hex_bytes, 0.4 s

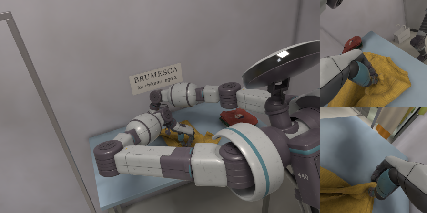R -179 1003 1300, 14 99 7, -89 16 -42, 30, tips 22 32 153, 30 82 155, 6 83 154. L 23 990 1133, -1 100 -1, -97 -1 -24, 0, tips 21 -47 154, 29 -63 155, 6 -61 154. Base. Camera 1030, -7 53 85, 99 13 0

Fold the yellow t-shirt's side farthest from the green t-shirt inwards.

82E7EC80D97C7F27B8CB880483D7F67FF7BC7F68057E7800800800800800800800FFF800800800800800800800800800800800800
